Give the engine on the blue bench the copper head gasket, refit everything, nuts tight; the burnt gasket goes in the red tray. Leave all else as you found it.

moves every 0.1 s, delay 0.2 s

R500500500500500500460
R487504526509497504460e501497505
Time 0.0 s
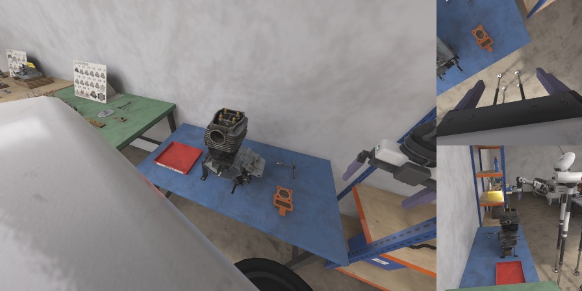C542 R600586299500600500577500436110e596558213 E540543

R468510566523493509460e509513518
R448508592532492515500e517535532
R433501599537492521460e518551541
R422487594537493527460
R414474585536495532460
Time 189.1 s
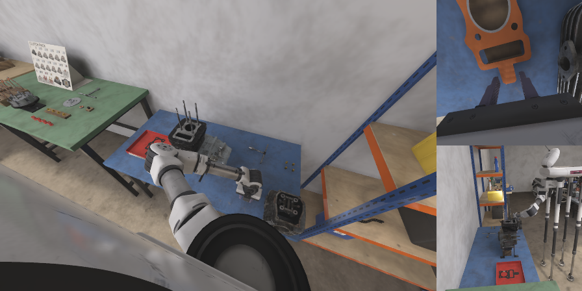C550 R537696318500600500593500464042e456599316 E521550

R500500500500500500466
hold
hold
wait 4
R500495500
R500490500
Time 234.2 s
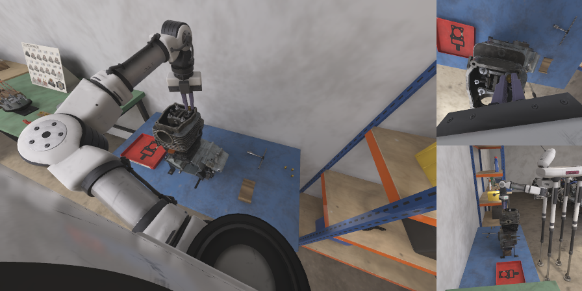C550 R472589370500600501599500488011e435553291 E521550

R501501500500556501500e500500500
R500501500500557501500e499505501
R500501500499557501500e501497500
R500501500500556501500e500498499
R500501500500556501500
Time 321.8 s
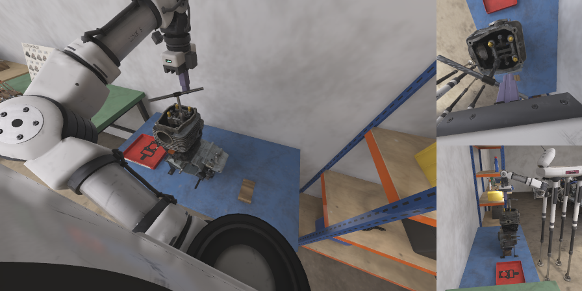C550 R476569359500600500525500597000e436542285 E521550

R465500470500470499500
R456500493500470499500e490505478
R457500515499470500500
R473501535499471500500e508501522
R492500545500472500500e515499536
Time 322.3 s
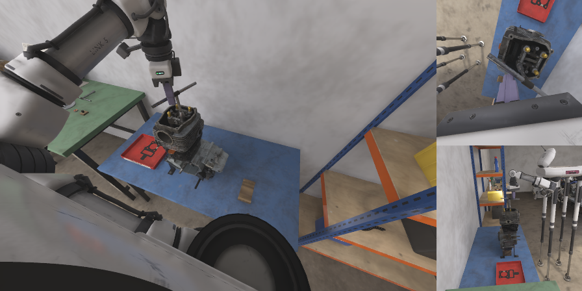C550 R460569350501600500470500595000e430542272 E521550

R507500538500477500500e515501535
R515500525501483501500e512500525
R512500512501491501500
hold
hold
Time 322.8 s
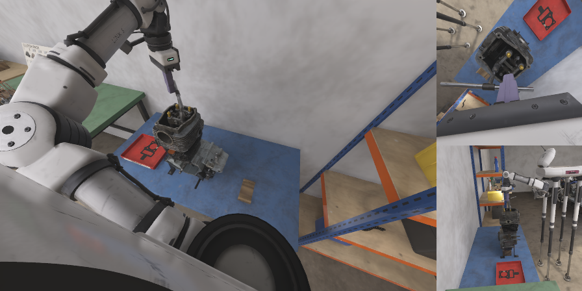C550 R461569365500600499437501578000e436542286 E521550

hold
R494495495
R490490490500499500540
R496484487500496500540e497499493
R508483486500493500540e498502497
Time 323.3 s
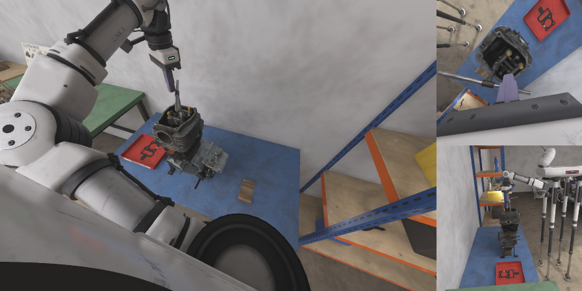C550 R459567363500600500437500577000e435542284 E521550

R518492485501490500540e497502496
R522505484500488500540e496499491
R515515489500491500540e496498489
R506519496500497500540e496502494
R500516500500500500540e496505497
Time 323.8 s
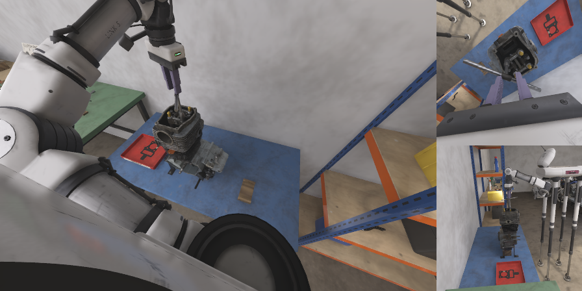C550 R467565356500600501425499566042e434541281 E521550

R499506501500500499540
R500500500500500500529
R500499500500500500500
R500500500
R500501500500512500500e500498499
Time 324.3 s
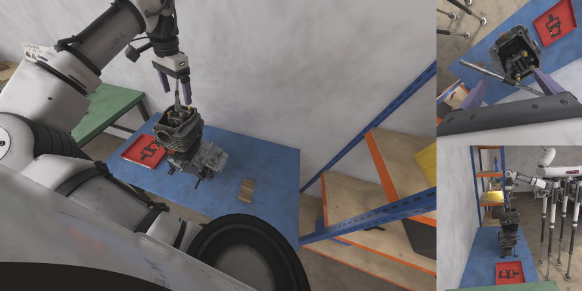C550 R467569356500600501424500566100e433543280 E521550

R500500500500534500500e501497499
R500500500499550500500
R500500500499554500500e499506504
R500500501500555501500e500500500
R500500500500555501500e500501501
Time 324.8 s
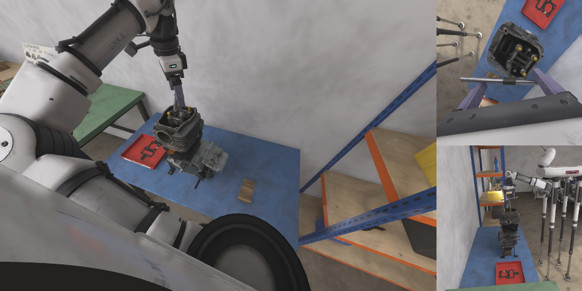C550 R467569356501600500478500598100e433544281 E521550

R500500499500555500500e500500500
R500500500499555500500e500501501
R500500500499555501500e501497499
R500500500500555501500e500500500
R500500500500555500500e500498499
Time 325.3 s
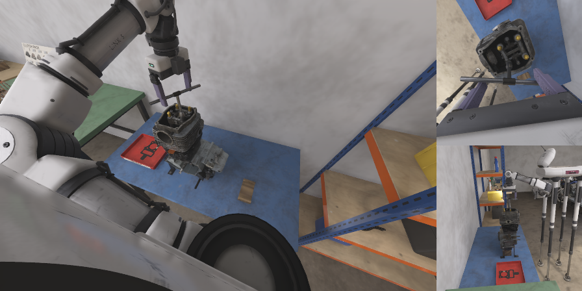C550 R467569356500600500572500570100e433544280 E521550

R500500500499556500500e500502502
R500500500499556501500e501500501
R500500500500557501500e500502501
R500500501500556501500e500497498
R500500501500554501500e500499500
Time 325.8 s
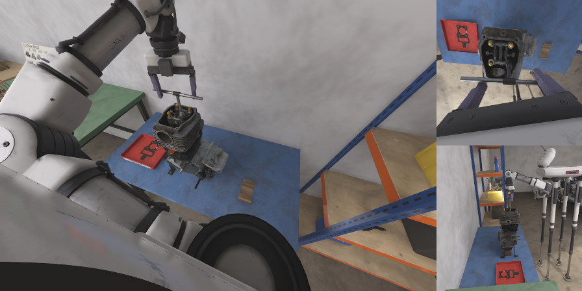C550 R467569356501600500597499477100e433544281 E521550

R500500501500548501500
R500500501500540501500e500502501
R500500501500532500500e501494496
R500500501500526500500
R500500501500520500500
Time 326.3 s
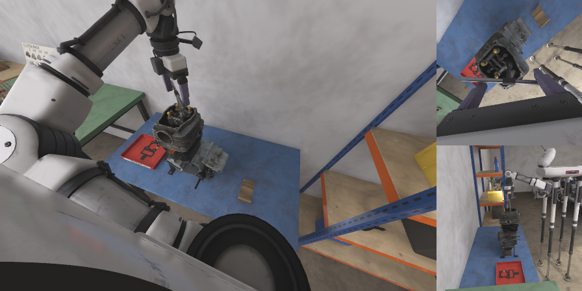C550 R467569356500600500557500418100e433543280 E521550

R500500501500515500500
R500500501500512500500
R500500501500511500500e500500500
R500500501500511500500
R500500501500511500500
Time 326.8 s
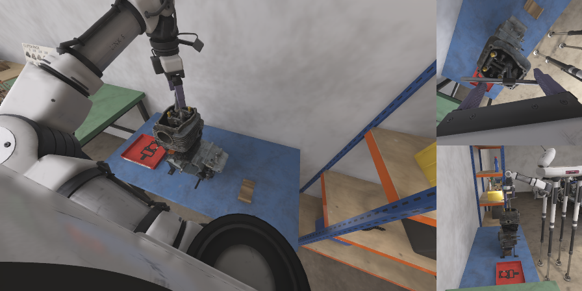C550 R467569356500600500543500410100e433544281 E521550

R500500501500511500500
R500500501500511500500
R500500501500511500500
R500500501500511500500
R500500501500511500500
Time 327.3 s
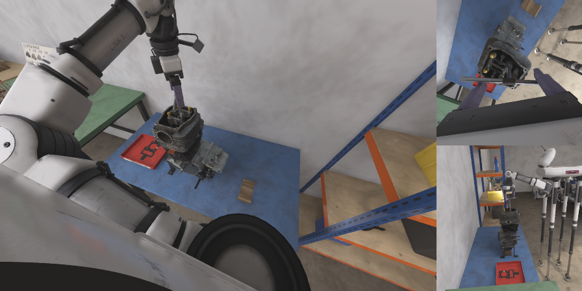C550 R467569356500600500537500407100e432544281 E521550

R500500501500512500500
R500500501500514500500
R500500501500516500500e500500500
R500500501500518500500e502492496
R500500501500520500500e502493496
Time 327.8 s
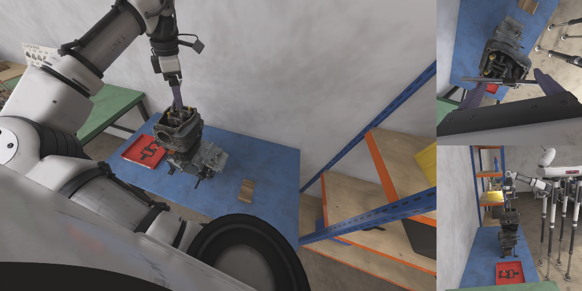C550 R467569356500600500528500404100e432545281 E521550

R500500501500520500500
R500500501500520500500
R500500501500520501500
R500500501500520501500
R500500501500520500500
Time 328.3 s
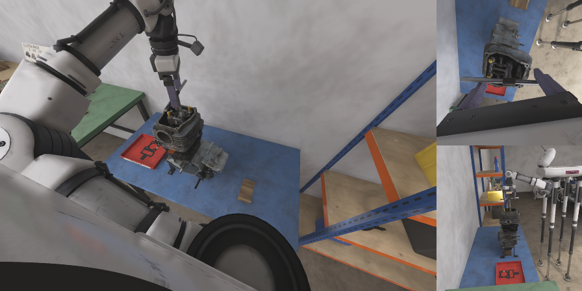C550 R467569356500600500507500400100e433543280 E521550

R500500501500521500500e499504502
R500500501500521500500
R500500501500521500500e500500501
R500500501500521500500e501495498
R500500501500521501500e502493497
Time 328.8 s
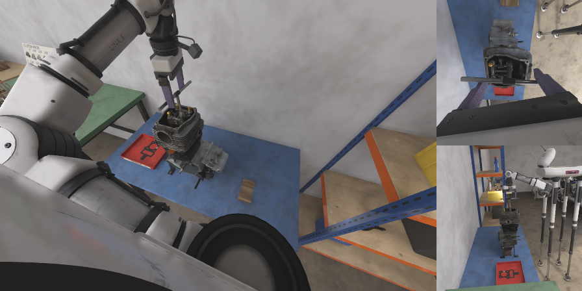C550 R467569356501600500486500401100e432544281 E521550

R500500501500521501500
R500500501500522500500
R499500501500500500500e500500500
hold
R500501500
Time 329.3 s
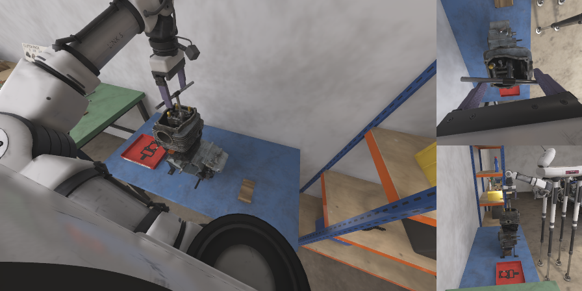C550 R467569356500600500483501401100e433541279 E521550

hold
hold
hold
R499500500500485500500e500501501
R499500500500467500460
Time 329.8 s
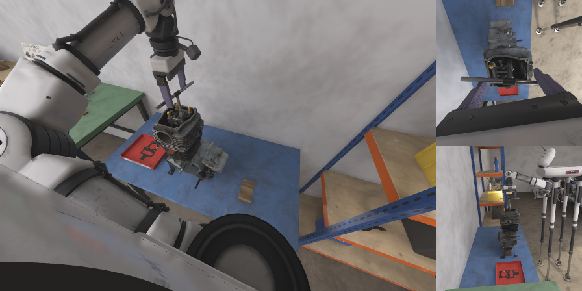C550 R467569356500600501479501402100e433542279 E521550

R500501500500457500460e500500500
R501501500500452500460
R501502500500450500460e500501500
R500502500501451500460e499503500
R500502500501456499461
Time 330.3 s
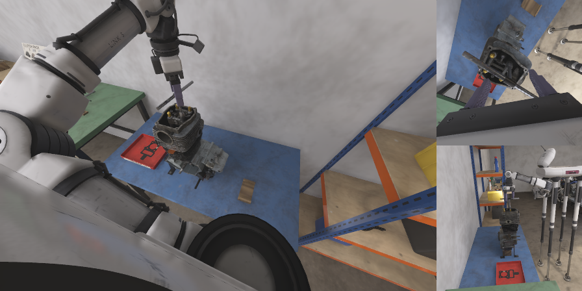C550 R467569356500600500555500416067e433541279 E521550

R500501500500463499460e499500499
R500501500500478500460
R500501500500492500464
hold
hold
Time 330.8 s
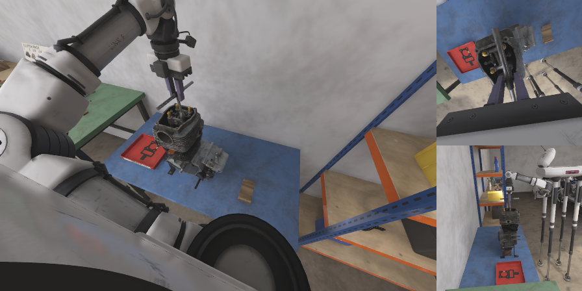C550 R467570356500600500590500456014e433542279 E521550

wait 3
R500500500499498501500
R500499500499497501500
R500496500e501501502
R499492499e501502504
R500484499e503499505
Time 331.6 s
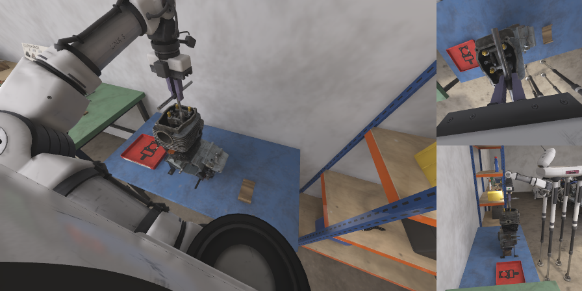C550 R467570356500600500591500459013e433542279 E521550

R500478500500502500500e504499508
R501480505501515499500e505497508
R501485512503531498500e505500510
R502492516503542497500e504505511
R502498517503546496500e504506512
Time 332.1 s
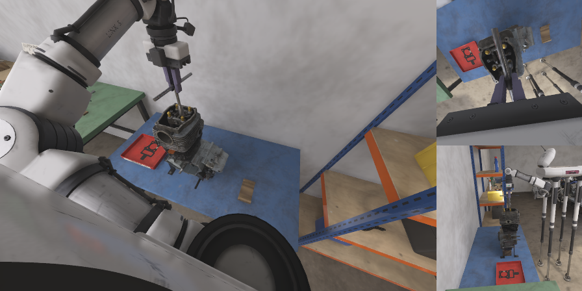C550 R467562358501600501583500445013e435542284 E521550

R503500517502548496500e506501511
R503500516502549495500e507503515
R503500515501549495500e510500516
R502501515500547495500e512502518
R501504512499539496500e511503517
